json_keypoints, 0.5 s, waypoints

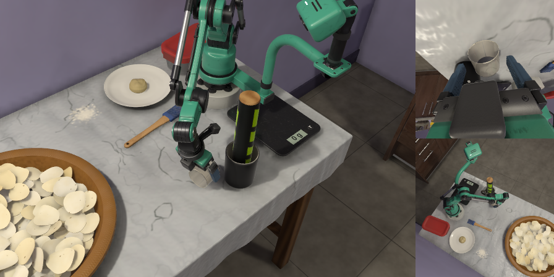R 261 225 57, -34 -6 -94, 18 -98 -1, 76. Camera 714 710 850, -48 -50 -72, -74 67 4
{"arm": {"points": [301.1, 232.0, 169.9, 252.0, 272.5, 57.5, 269.0, 178.0, 57.0]}}

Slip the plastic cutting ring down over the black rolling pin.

{"arm": {"points": [300.9, 231.7, 141.2, 251.8, 272.2, 28.7, 268.9, 177.8, 28.2]}}
